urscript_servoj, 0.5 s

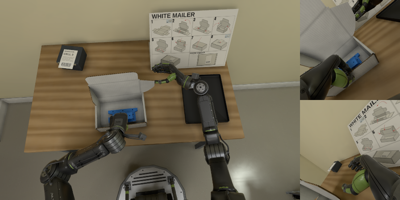R joints 37 16 -10 68 88 -53 17, 637 -96 131, 0 98 -18, 100 0 0, 55, tips 15 12 124, 21 82 125, 4 82 125, -13 82 122, -28 84 110. L joints 43 29 -56 125 22 -101 61, 427 77 57, 1 0 -100, -100 8 -1, 0, tips 15 -38 124, 21 -50 125, 5 -49 125, -13 -48 122, -27 -49 109. Torso joints 426. Base. Camera 208 -12 938, 35 -5 -93, -13 -99 0
servoj([0.6493, 0.2708, -0.1747, 1.1936, 1.5303, -0.9298, 0.3032]) # right
rq_move(109) # right
set_thumb([0.015, 0.012, 0.124]) # right
set_index([0.021, 0.082, 0.125]) # right
set_middle([0.004, 0.082, 0.125]) # right
set_ring([-0.013, 0.082, 0.122]) # right
set_little([-0.028, 0.084, 0.110]) # right
servoj([0.7512, 0.5012, -0.9841, 2.1899, 0.3853, -1.7573, 1.0562]) # left
rq_move(255) # left
set_thumb([0.015, -0.038, 0.124]) # left
set_index([0.021, -0.050, 0.125]) # left
set_middle([0.005, -0.049, 0.125]) # left
set_ring([-0.013, -0.048, 0.122]) # left
set_little([-0.027, -0.049, 0.109]) # left
set_torso([0.426])
set_base([0.000, 0.000, 0.0000])

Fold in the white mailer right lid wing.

servoj([0.5192, 0.2739, -0.2154, 1.4365, 1.4216, -0.8604, 0.4705]) # right
servoj([0.7415, 0.5033, -0.9955, 2.1773, 0.3761, -1.7452, 1.0534]) # left
set_thumb([0.019, -0.071, 0.107]) # left
set_index([0.019, -0.031, 0.116]) # left
set_middle([0.005, -0.042, 0.121]) # left
set_ring([-0.012, -0.043, 0.119]) # left
set_base([0.000, 0.000, -0.0006])
